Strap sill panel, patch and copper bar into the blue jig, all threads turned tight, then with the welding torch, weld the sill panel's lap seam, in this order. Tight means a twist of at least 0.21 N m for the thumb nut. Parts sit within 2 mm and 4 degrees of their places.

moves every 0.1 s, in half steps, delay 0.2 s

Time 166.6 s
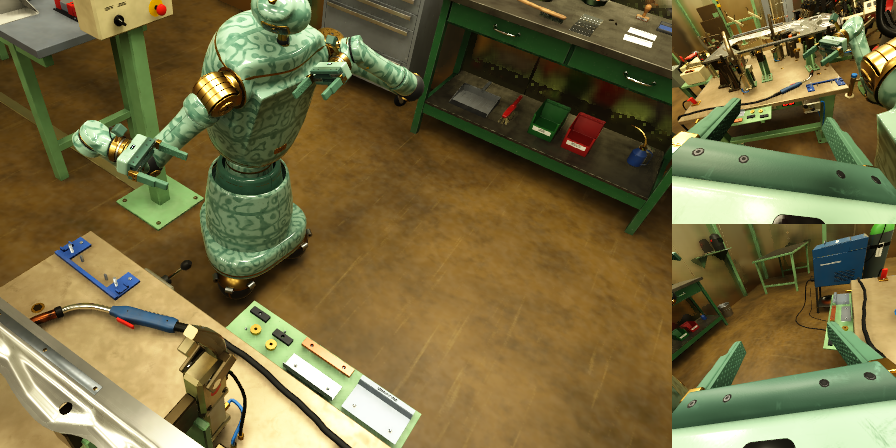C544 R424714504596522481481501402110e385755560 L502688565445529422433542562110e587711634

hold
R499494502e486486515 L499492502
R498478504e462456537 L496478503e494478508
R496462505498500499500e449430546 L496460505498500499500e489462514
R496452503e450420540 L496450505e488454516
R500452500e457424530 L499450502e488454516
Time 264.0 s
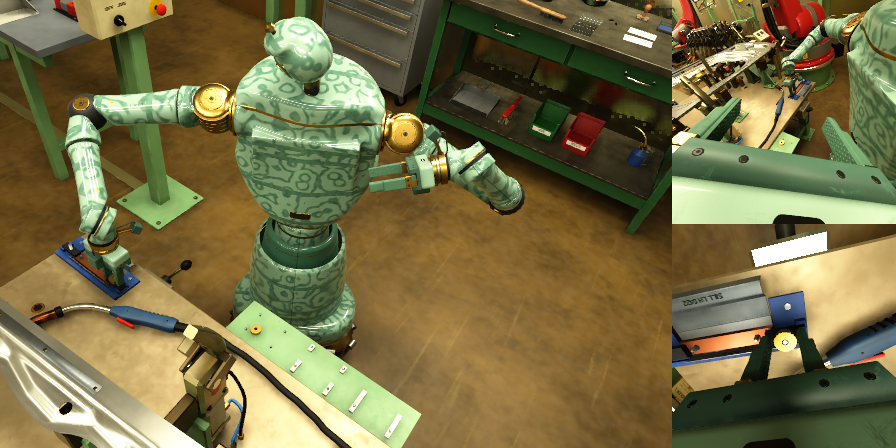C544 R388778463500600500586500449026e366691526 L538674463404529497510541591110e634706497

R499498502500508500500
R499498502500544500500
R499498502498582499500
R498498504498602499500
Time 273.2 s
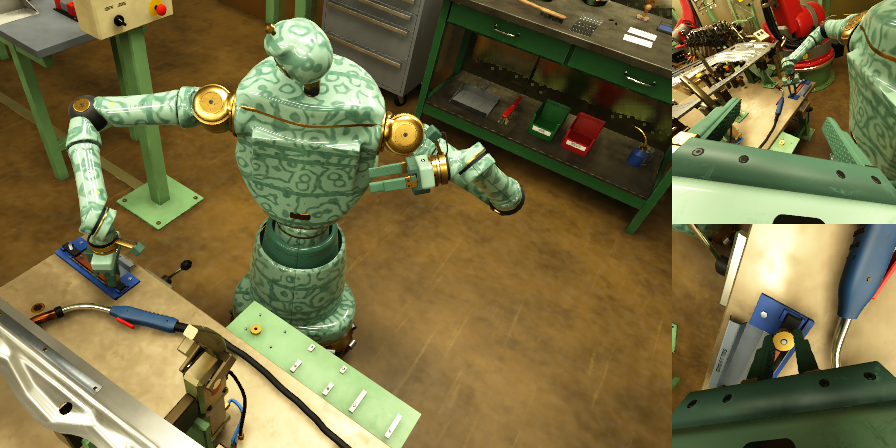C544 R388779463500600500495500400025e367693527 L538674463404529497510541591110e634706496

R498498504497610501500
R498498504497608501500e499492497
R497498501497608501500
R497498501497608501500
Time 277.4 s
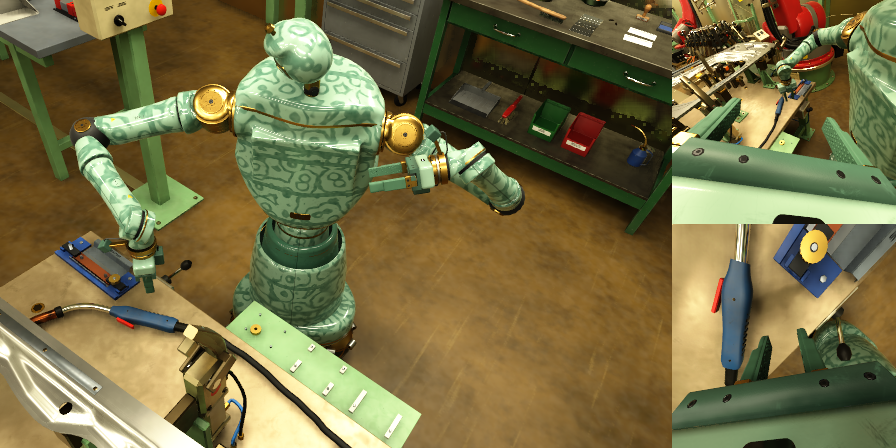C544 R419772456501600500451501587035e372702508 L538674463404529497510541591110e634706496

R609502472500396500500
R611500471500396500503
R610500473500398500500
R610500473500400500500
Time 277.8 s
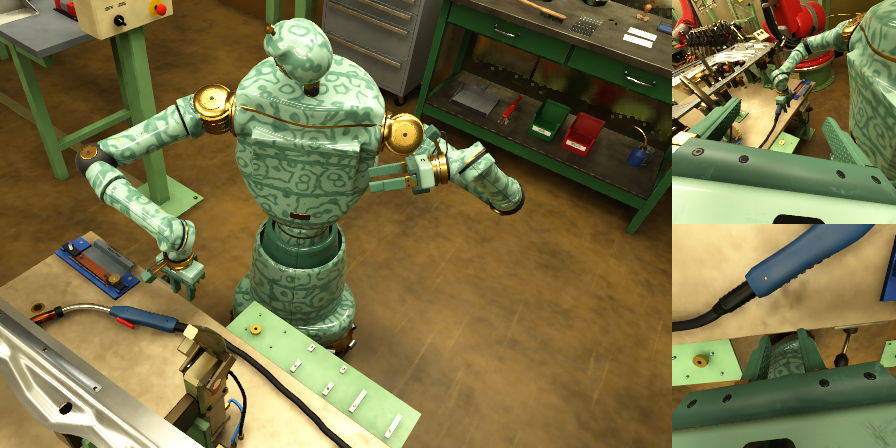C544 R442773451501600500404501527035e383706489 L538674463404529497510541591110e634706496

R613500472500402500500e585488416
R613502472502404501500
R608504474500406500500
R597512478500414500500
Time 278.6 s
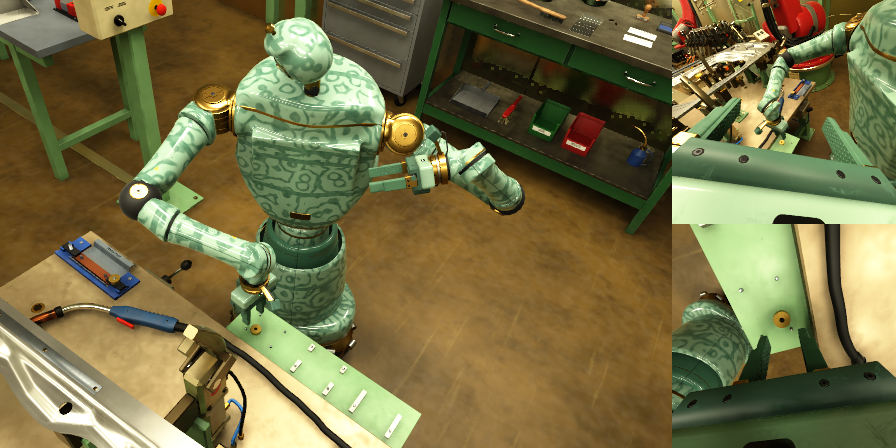C544 R483779441499600501446500416038e416706464 L538674463404529497510541591110e634706496

hold
hold
hold
hold
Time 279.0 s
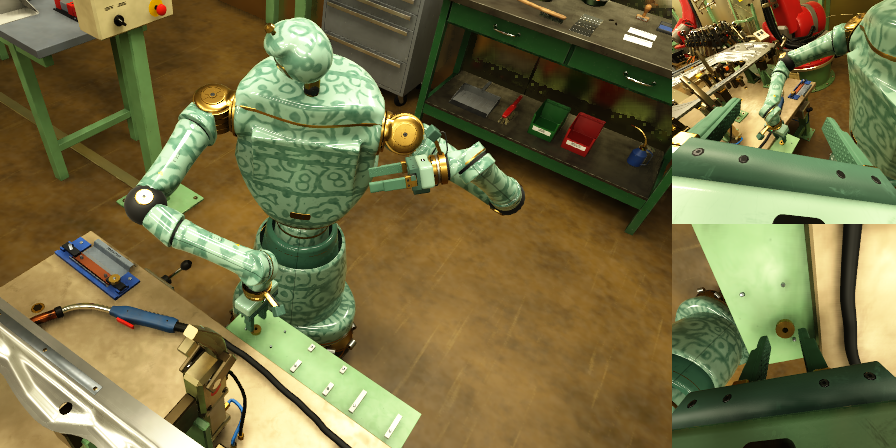C544 R483781441500600500447500415038e415707464 L538674463404529497510541591110e634706497

hold
R499500502
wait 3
R498514499
R499530497
R498536499
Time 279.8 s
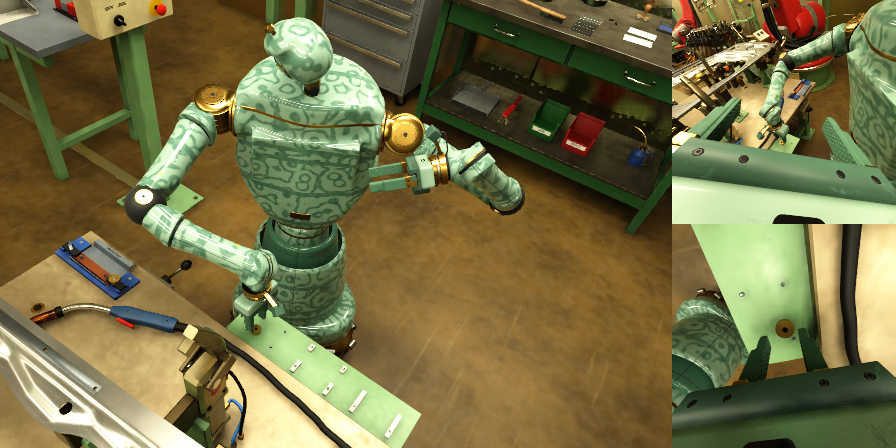C544 R483782441500600500447500415038e415708464 L538674463404529497510541591110e634706497

R500530500
R500516500
R499504502
R499500502
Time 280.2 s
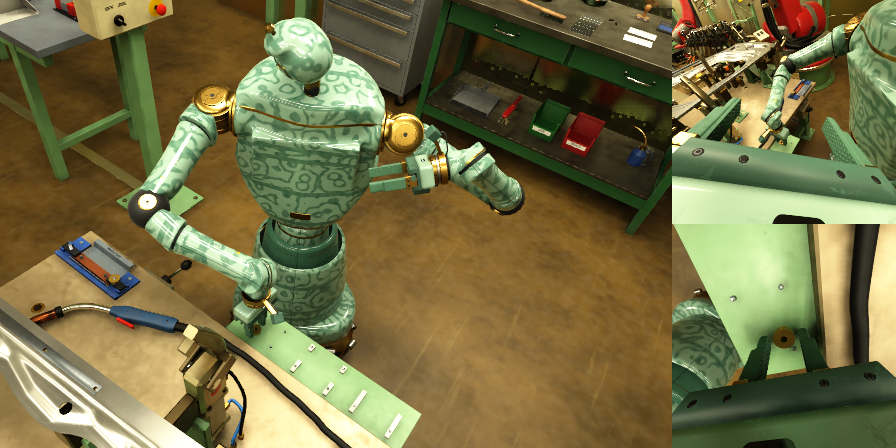C544 R483788441501600500447501415038e417711465 L538674463404529497510541591110e634706497

hold
R500500500500500500462
hold
hold
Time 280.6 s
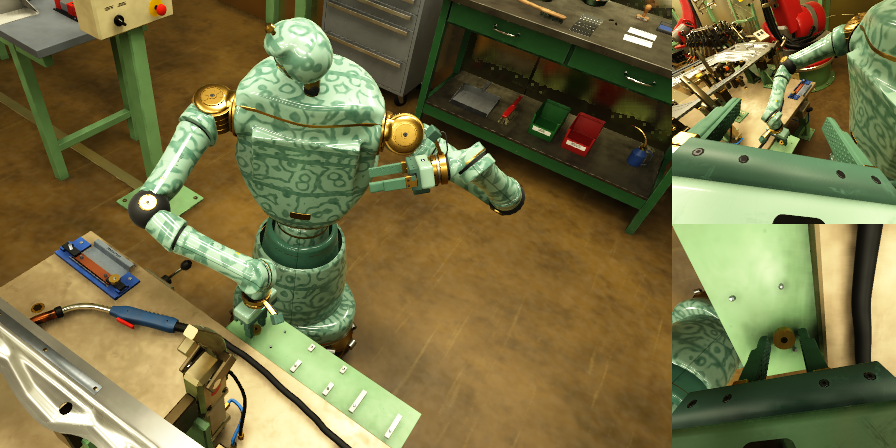C544 R483789441501600500447500415027e417711465 L538674463404529497510541591110e634706497

hold
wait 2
R500468500
R499434502
R491410505
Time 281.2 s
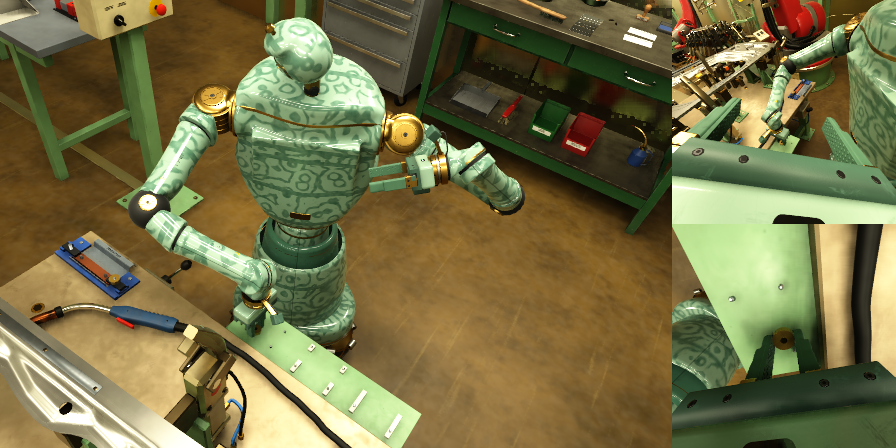C544 R483787441501600500447500415027e416710465 L538674463404529497510541591110e634706497

R476406508
R443432517502502501500
R413462525
R395486529
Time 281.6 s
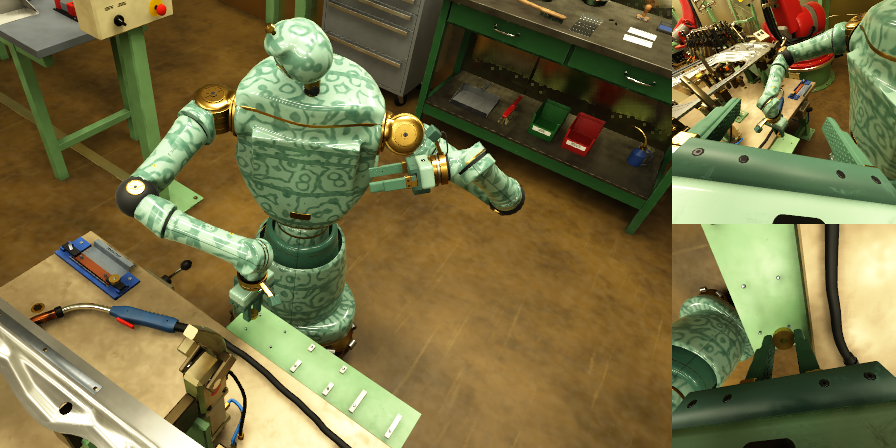C544 R477769442500600500446500416027e408699466 L538674463404529497510541591110e634706497

R392496530
R391498532502502501500
R392498530
R392500530
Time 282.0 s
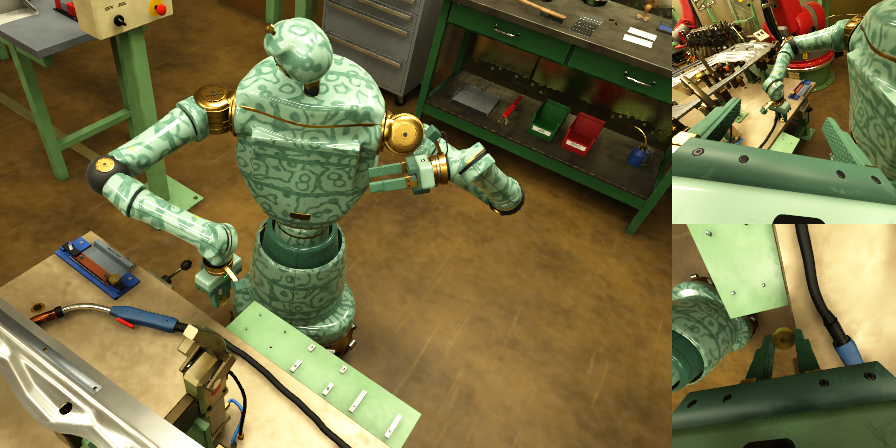C544 R454768448500600500446500416027e389696479 L538674463404529497510541591110e634707497

R391500532
R392500530
R392498530500502500500
R395498529
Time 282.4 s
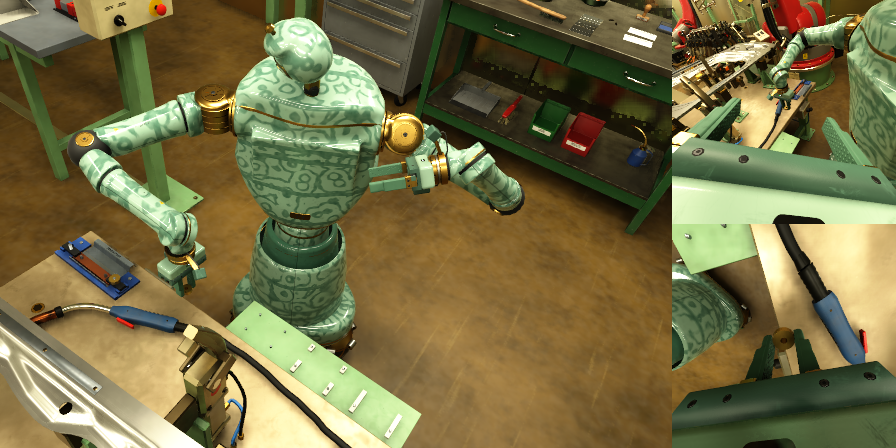C544 R431768454500600500445500416027e375693497 L538674463404529497510541591110e634707497

R394500531
R394500531501502503500
R394498531
R395498529
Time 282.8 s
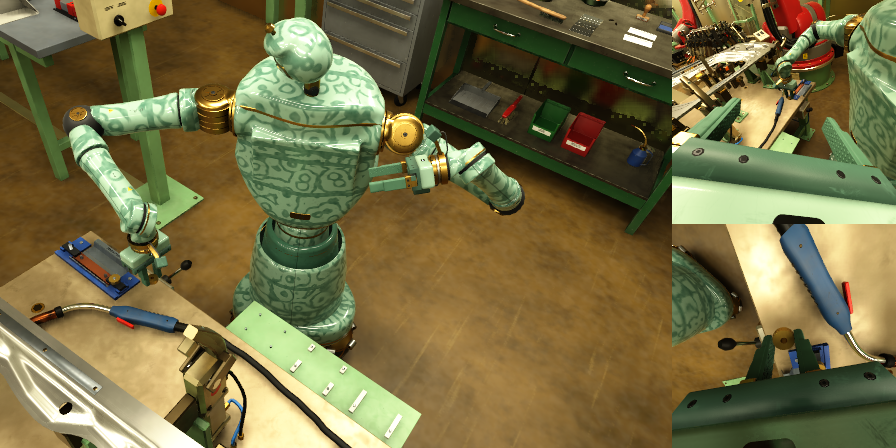C544 R409768460501600500444500417027e368690517 L538674463404529497510541591110e634706497

R395500529
R405500527500502500500
R423498523
R456498514
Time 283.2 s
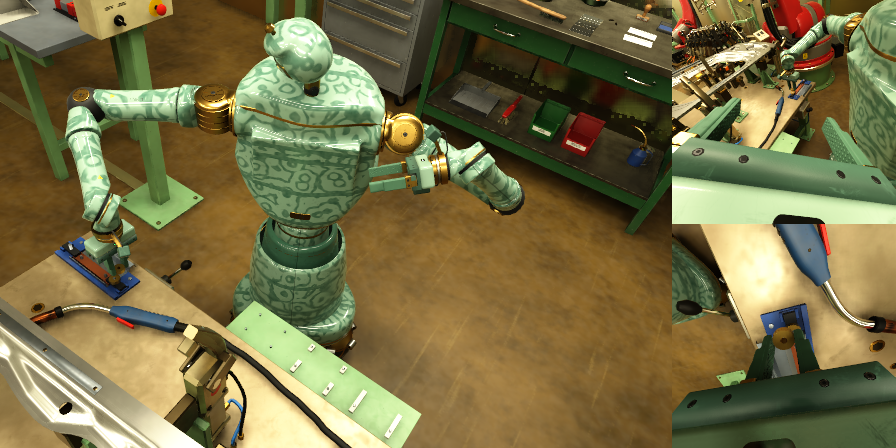C544 R385768466501600500443500418027e366687531 L538674463404529497510541591110e634706497

hold
hold
hold
hold
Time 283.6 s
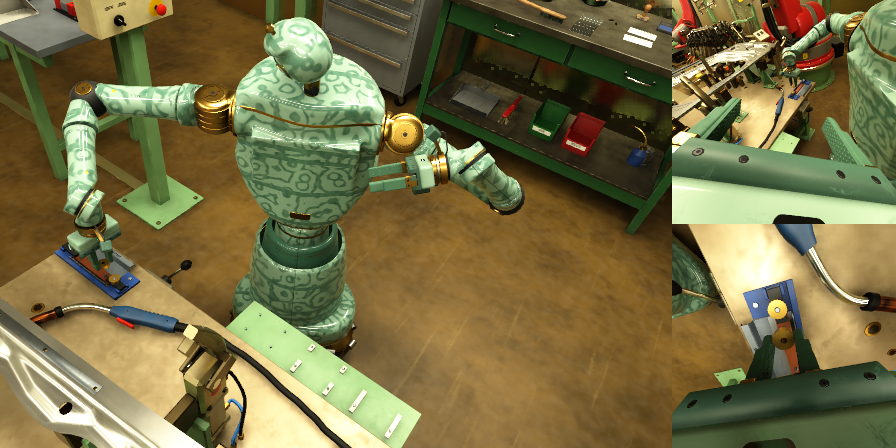C544 R381768467500600500443500418027e366687534 L538674463404529497510541591110e634706497

hold
B497496501
B492488502
B487479503
B483472503
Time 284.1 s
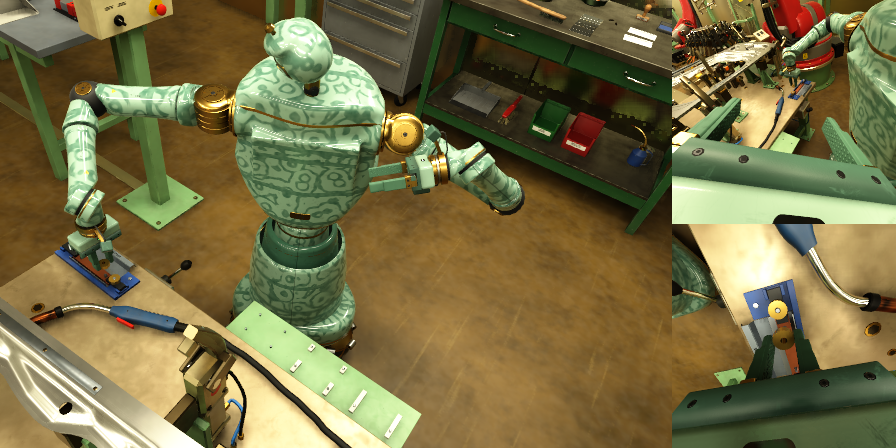C544 R381768467500600500444500417027e364687535 L538674464404529497510541591110e633706499

B479467504
B476463505
R499498502 B475460505
B475460505
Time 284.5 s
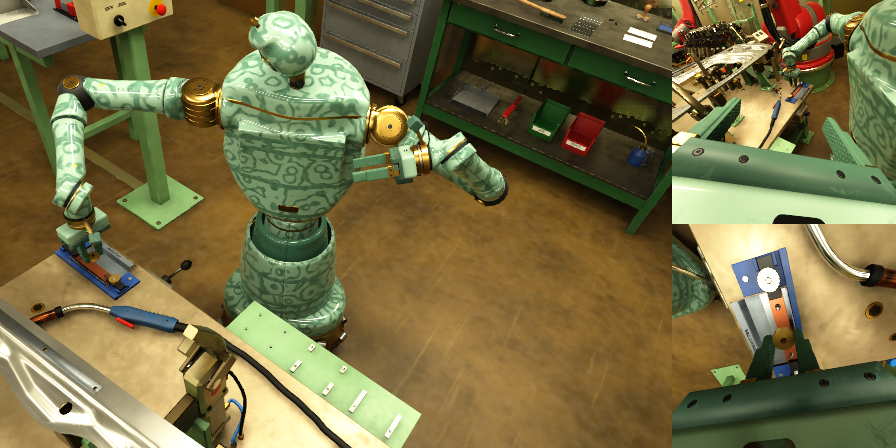C544 R368768476500600500445500417027e351687543 L525674475404529496509541591110e620706510

B476462505
B479467505
B482472504
B486479503
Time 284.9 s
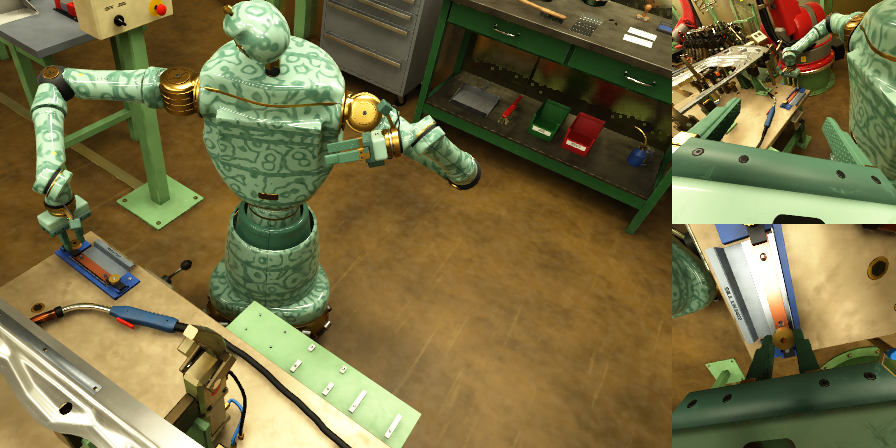C544 R355768484500600500446500416027e336687552 L512674485405529494507541591110e606706522

B492487501
hold
hold
hold
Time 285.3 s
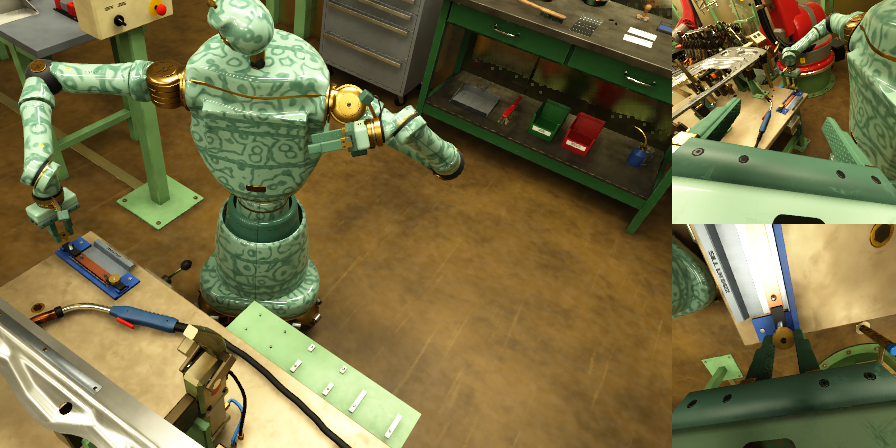C544 R348768489501600500446500416027e330687556 L505674491405529494507541591110e600706527

hold
hold
hold
hold
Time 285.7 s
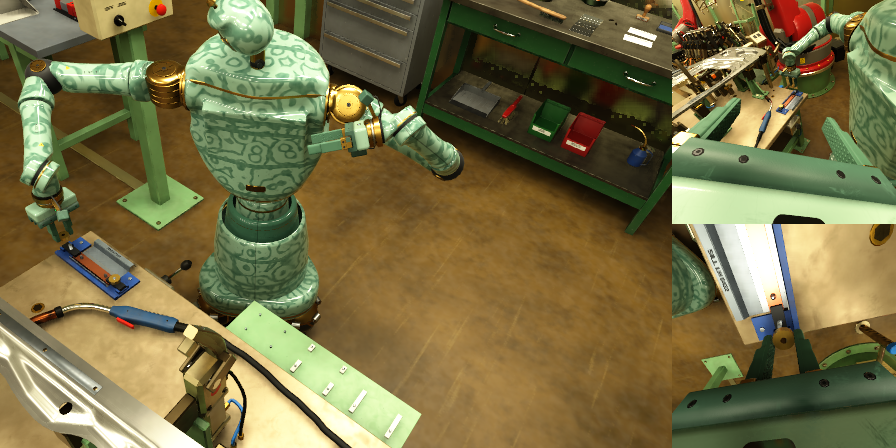C544 R348768489500600500446500416027e330687556 L505674491405529494507541591110e600706527

hold
R505518504
R510534507
R508526506
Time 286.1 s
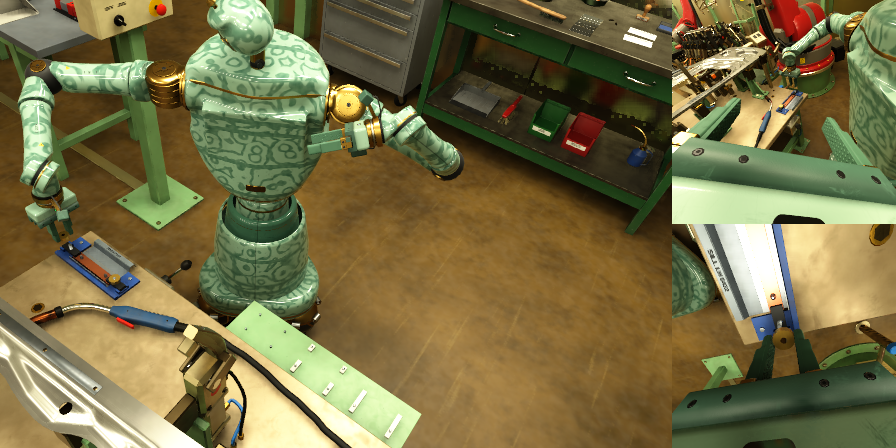C544 R348768488500600500446500416027e330687555 L505674491405529494507541591110e600706527

R503510504
hold
hold
hold
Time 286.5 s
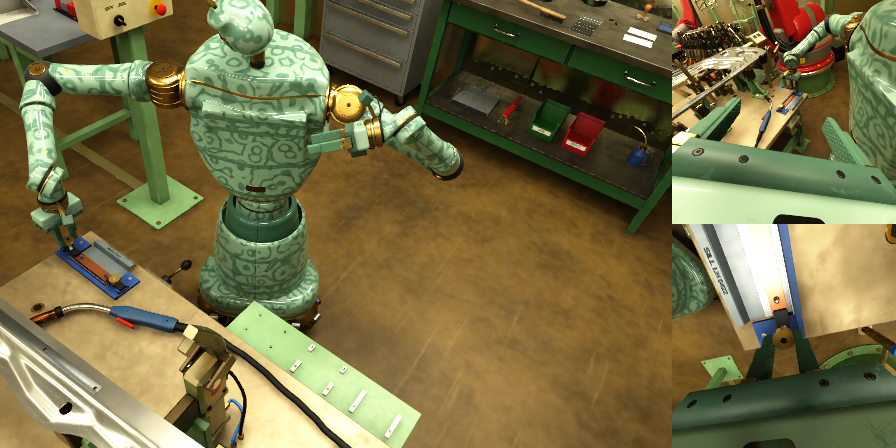C544 R349773489500600500446500416027e331688554 L505674491405529494507541591110e600706527

R502502501
R502508501
R500510500
R500510500
R500512500
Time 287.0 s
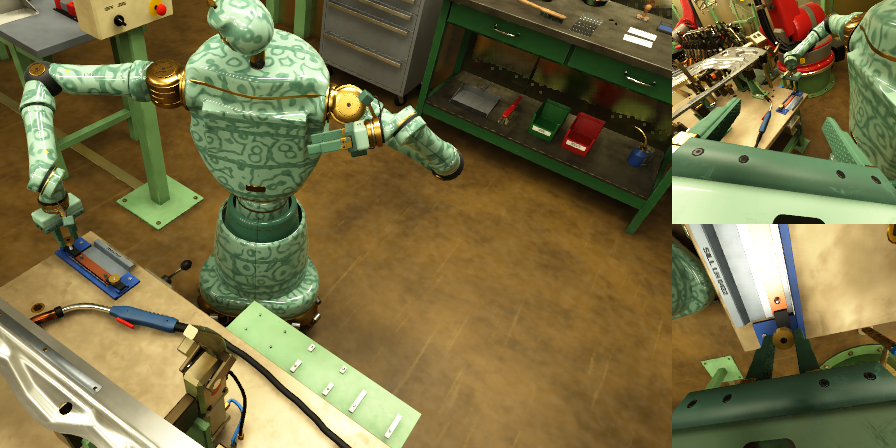C544 R350774489500600500446500416027e331688554 L505674491405529494507541591110e600706527

R500512500
R500510500
R502508501
hold
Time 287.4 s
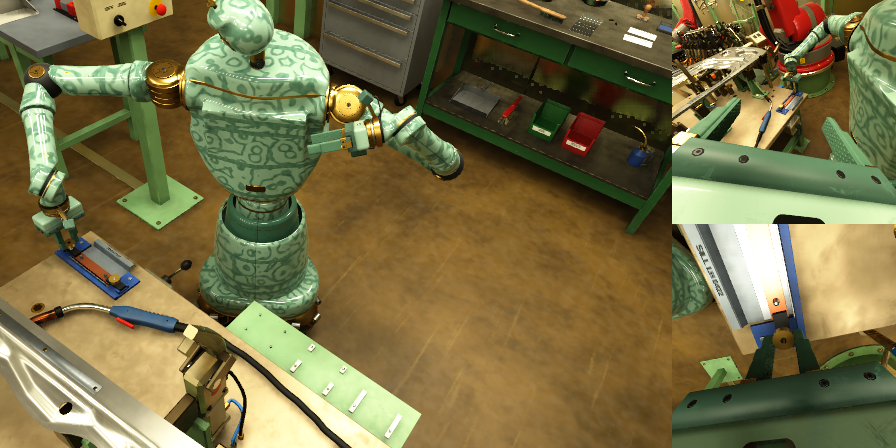C544 R350777489501600500446500416027e331688552 L505674491405529494507541591110e600706527

R502502501
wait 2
R500502500500542500500
R500502500498584499500
R501502498498602499500
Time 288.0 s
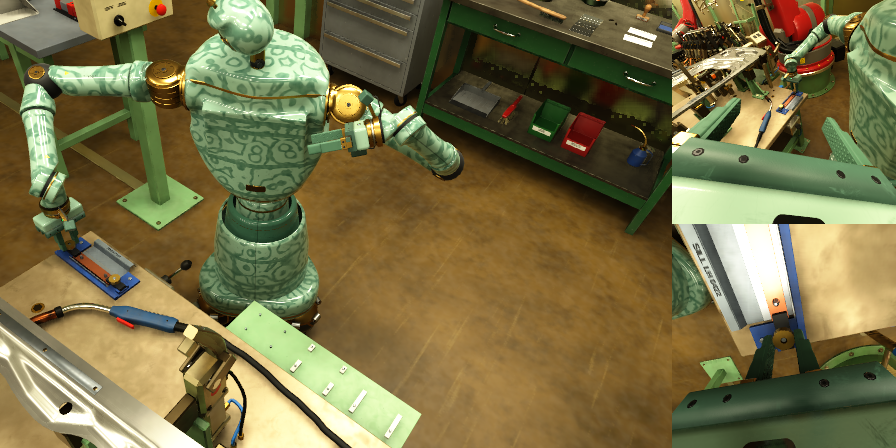C544 R350777490500600500443500418027e331689552 L505674491405529494507541591110e600706527

R501502498498604499500
R501502498498606499500
R501502498498606499500
R500502500498604499500
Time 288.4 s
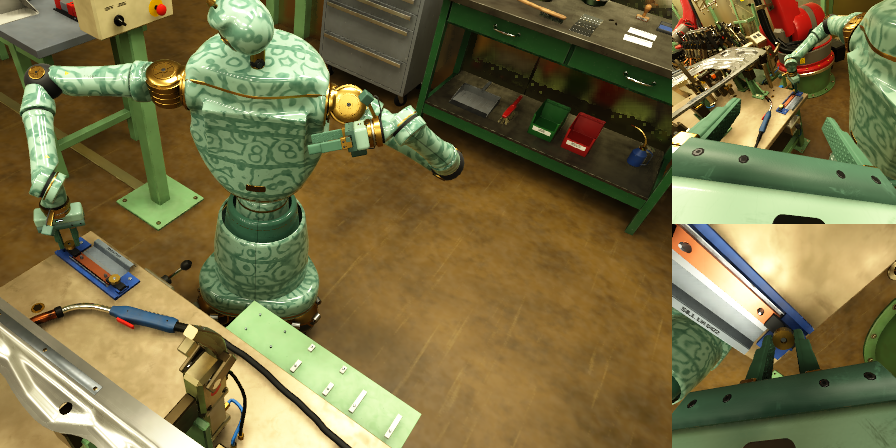C544 R350777490501600500403501478027e331689552 L505674491405529494507541591110e600706527

R498502499498604499500
R498502499498606499500
R498502499498606499500
R498502499498606499500
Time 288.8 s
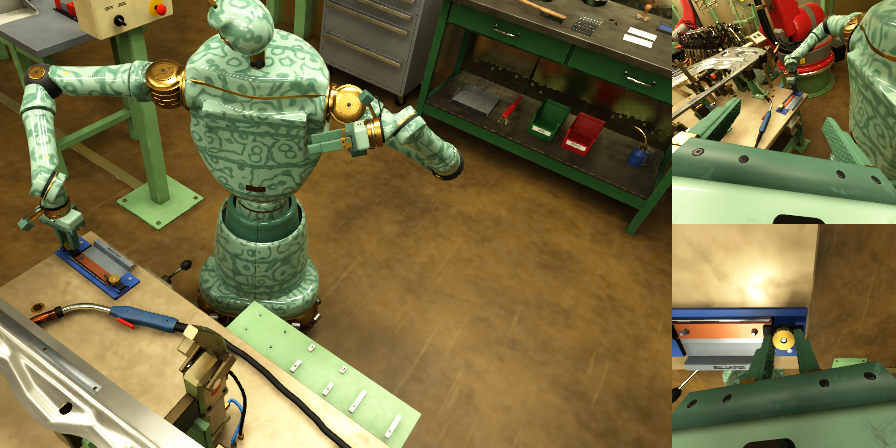C544 R350778490501600500419501559027e331689552 L505674491405529494507541591110e600706527

R498502499498606499500
R498502499497606501500
R497502501497606501500
R497502501498606499500
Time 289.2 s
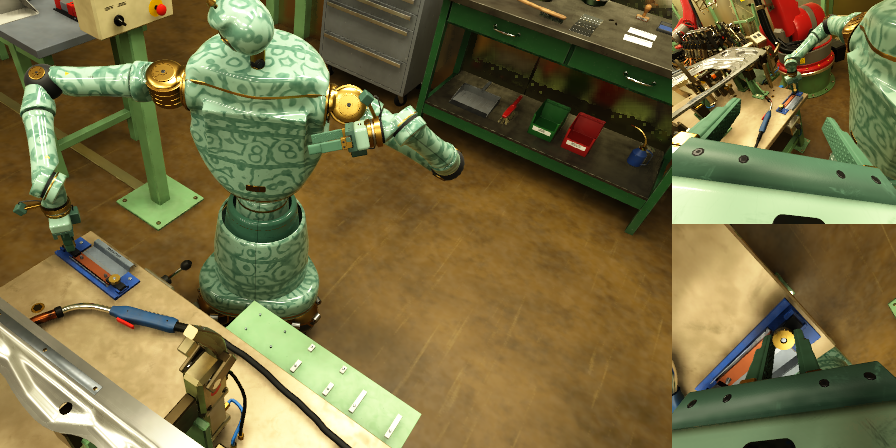C544 R350778489501600500474500597027e331689552 L505674491405529494507541591110e600706527

R497502501498604499500
R497502501500604500500
R497502501500606500500
R496502503498606499500
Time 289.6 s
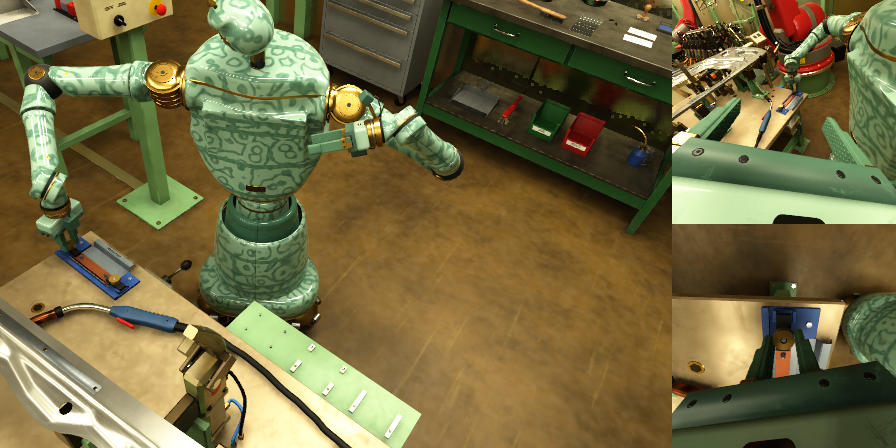C544 R350778489501600500557500582027e331689552 L505674491405529494507541591110e600706527

R496502503498598499500
R498502504500562500500
hold
hold
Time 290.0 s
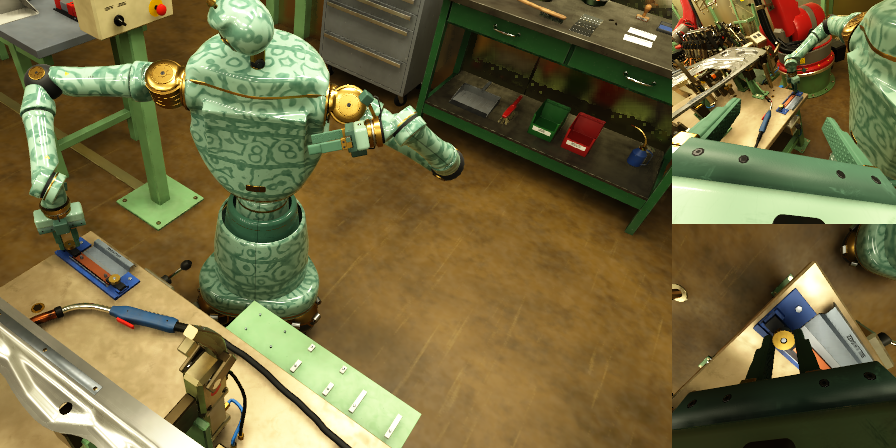C544 R350778489501600500594499534027e331689552 L505674491405529494507541591110e600706527

R498500504500502500500
hold
hold
R498502504502500501510
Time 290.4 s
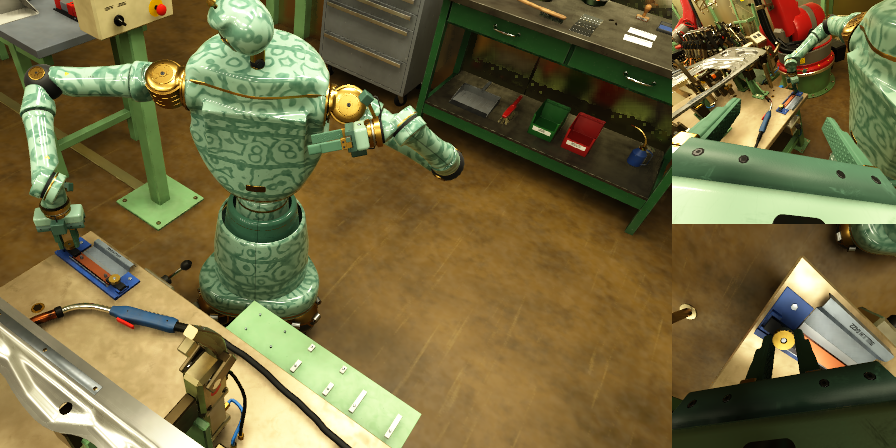C544 R350778489501600499595499530027e331689552 L505674490405529494507541591110e600706527

R498502504502500501509
hold
hold
R500498500500494500500
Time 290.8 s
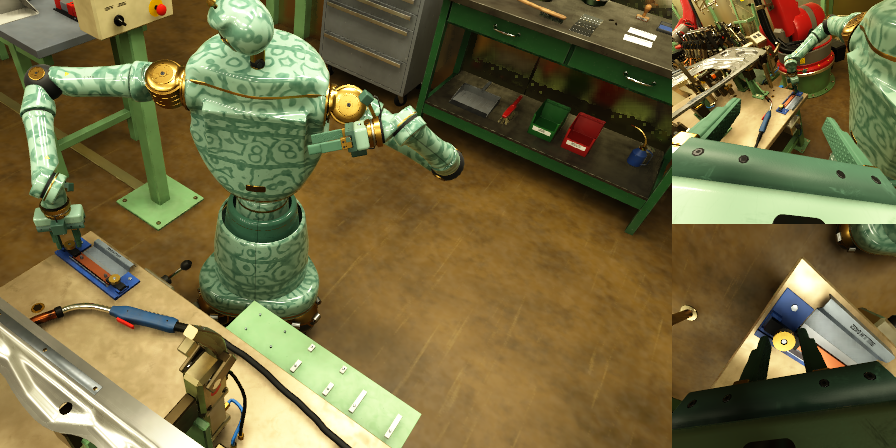C544 R350778490501600500595499530036e331689552 L505674491405529494507541591110e600706527

R500498500500458500500
R500498500500418500500
R500500500502398501500
R500500500502394501500
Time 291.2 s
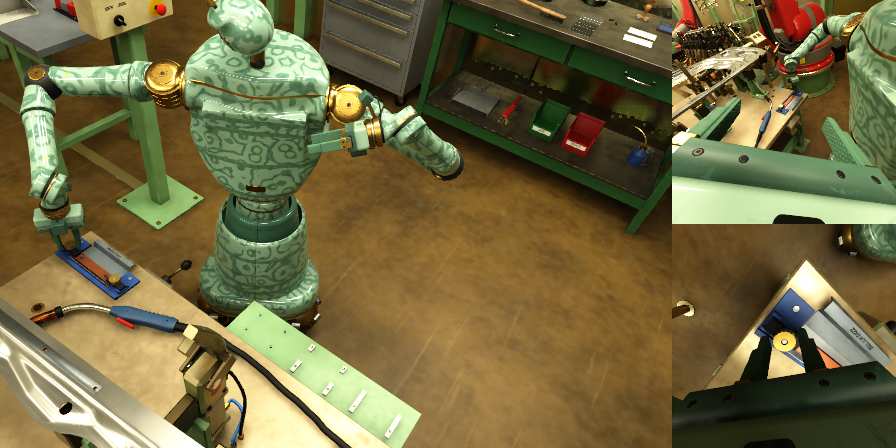C544 R350778489501600500587499549036e331689552 L505674491405529494507541591110e600706527

R501500503502394501500
R501498503502396501500
R500498500500396500500
R500500500500396500500
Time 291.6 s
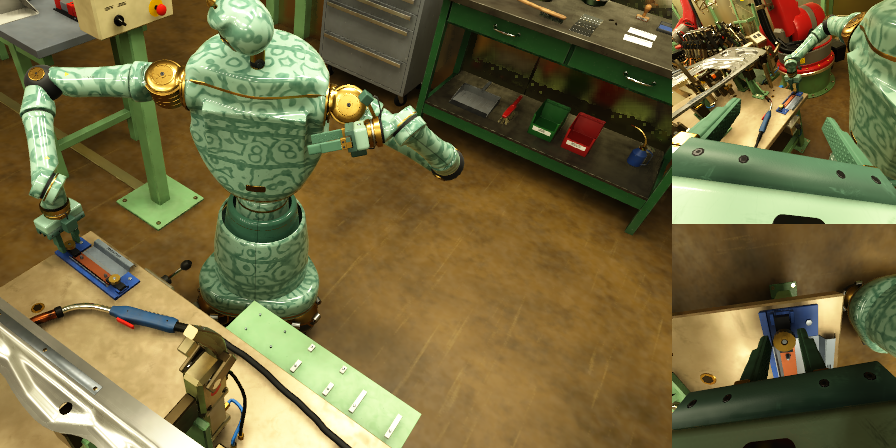C544 R350778490501600501528499596036e331689552 L505674490405529494507541591110e600706527

R499500502502394501500
R500498500502396501500
R500498500502396501500
R500500500500394500500
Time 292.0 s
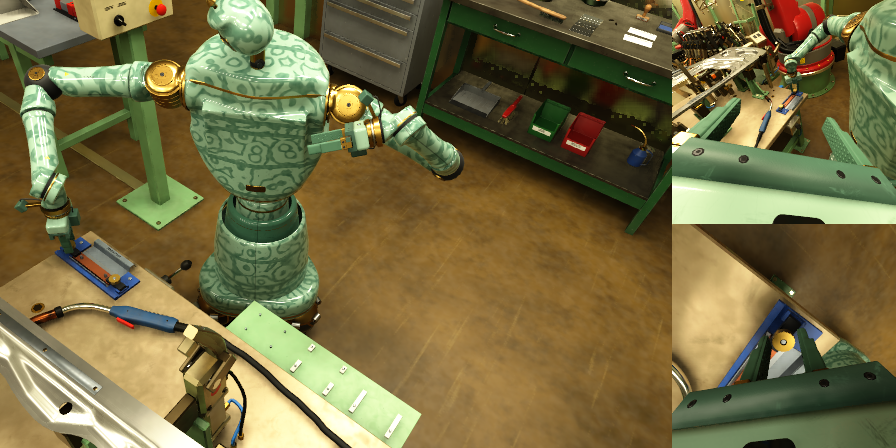C544 R350778490501600501453500588036e331689552 L505674491405529494507541591110e600706527

R500500500500394500500
R499500502502394501500
R499498502502396501500
R500498500500396500500
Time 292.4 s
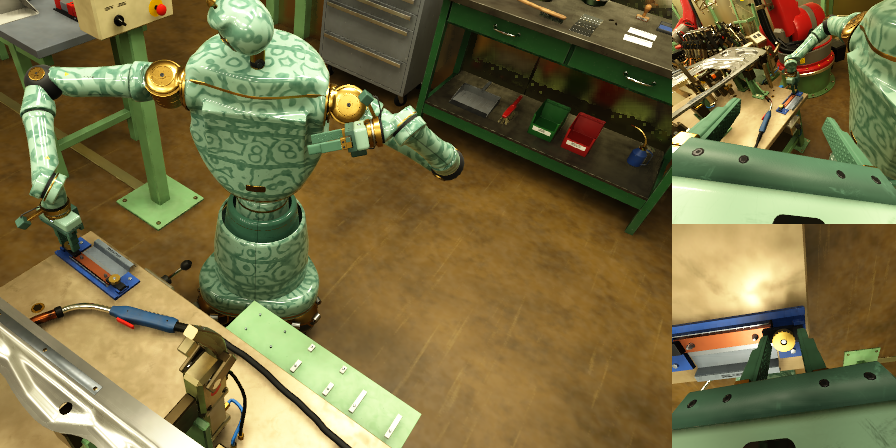C544 R350778490500600500402500520036e331689552 L505674491405529494507541591110e600706527

R500498500500396500500
R502500501502394501500
R500500500502394501500
R500500500502394501500
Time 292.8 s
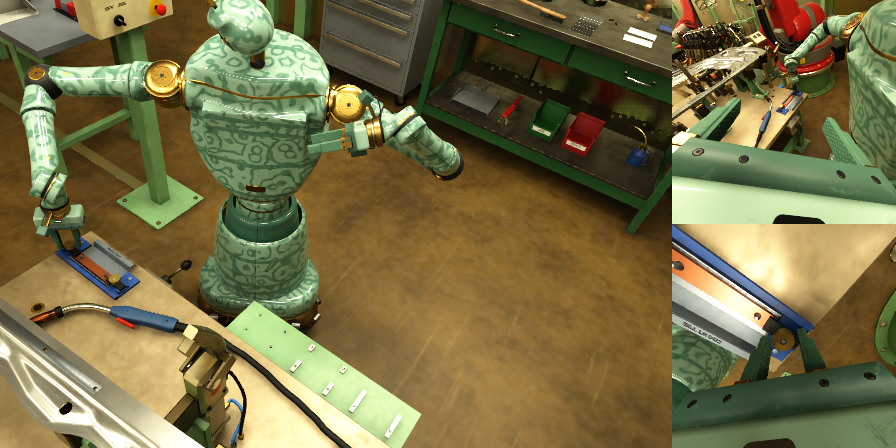C544 R350778490500600500411500455036e331689552 L505674491405529494507541591110e600706527

R500498500500398500500
R502498501500396500500
R499500502502396501500
R499500502502394501500
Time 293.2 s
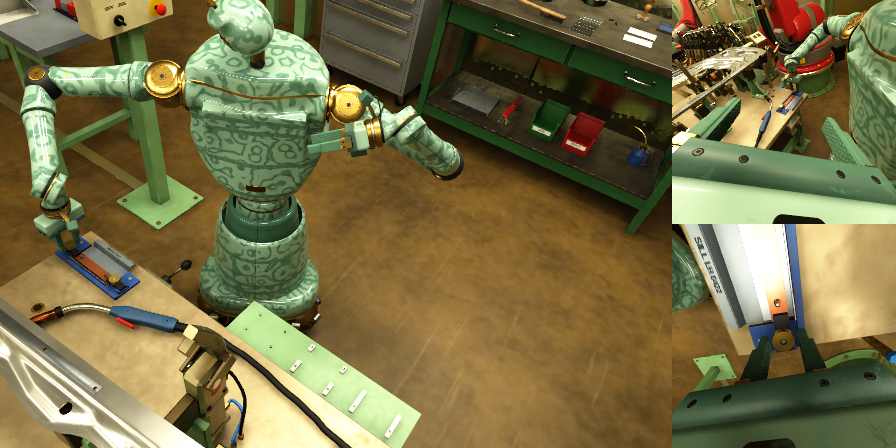C544 R350778489501600499468499405036e331689553 L505674491405529494507541591110e600706527

R500500500502394501500
R500498500502396501500
R500498500502396501500
R500500500502404501500
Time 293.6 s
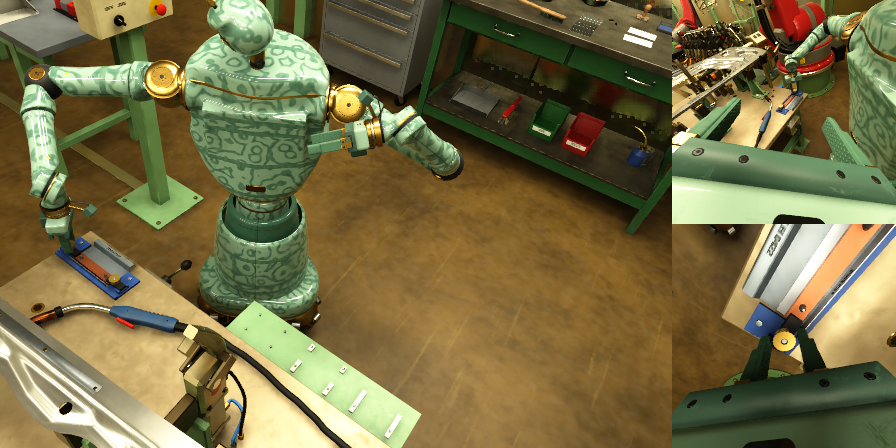C544 R350778490501600499544499410036e331689552 L505674491405529494507541591110e600706527

R500500500500438500500
R502500501500476500500
hold
hold
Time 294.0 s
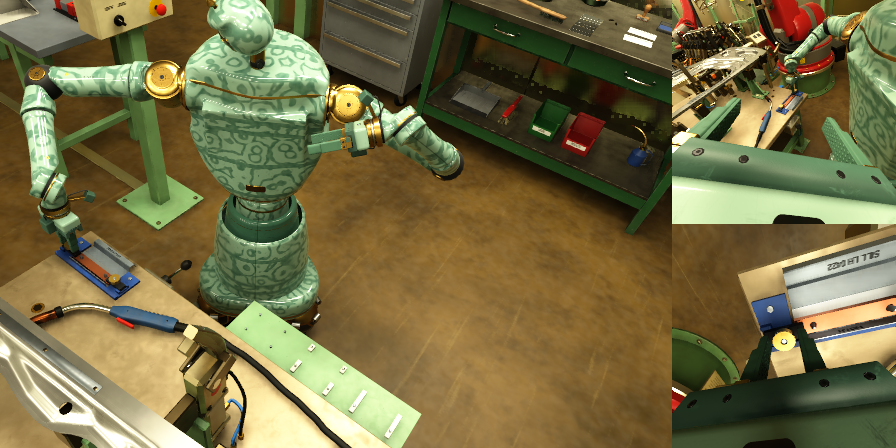C544 R350778489501600499585499447036e331689552 L505674490405529494507541591110e600706527

R499498502
R499498502500500500464
hold
hold
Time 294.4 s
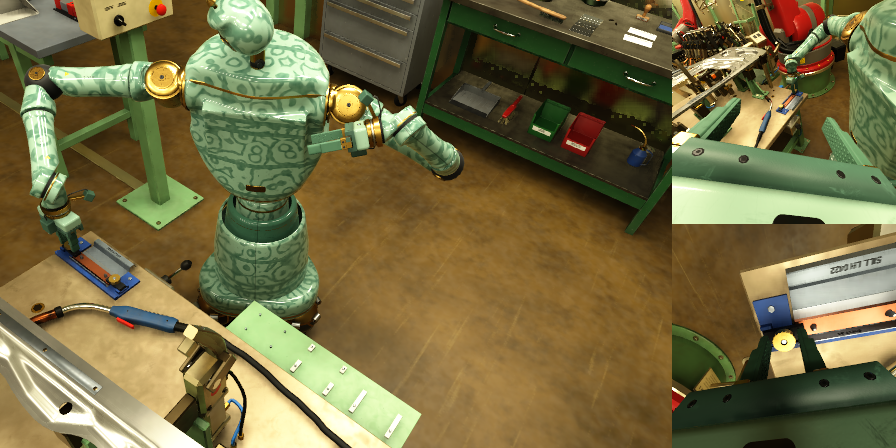C544 R350778490501600500585499448027e331689552 L505674490405529494507541591110e600706527

hold
R500500500500524500500
R500500500500566500500
R500500500498594499500
R498500499498602499500
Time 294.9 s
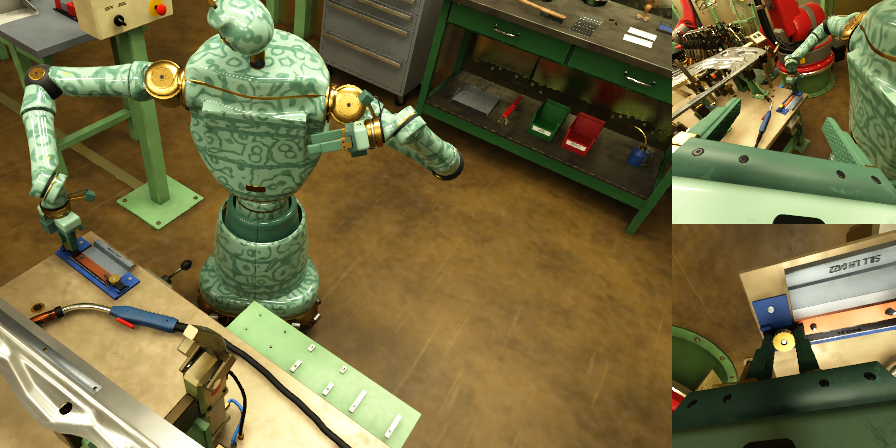C544 R350778490501600500578499437027e331689552 L505674491405529494507541591110e600706527

R497500501498604499500
R497500501497606501500
R497500501497604501500
R497500501497606501500
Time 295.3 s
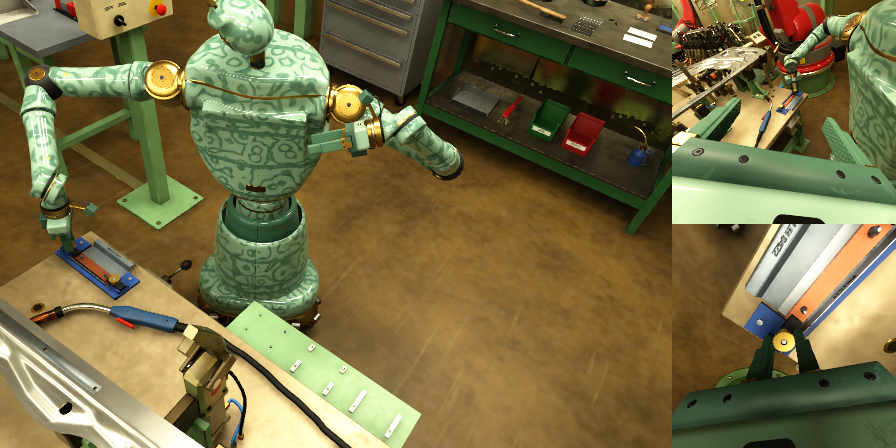C544 R350778490501600500513500401027e331690552 L505674490405529494507541591110e600706527

R499500502496604500500
R499500502496606500500
R499500502498604499500
R499500502498604499500
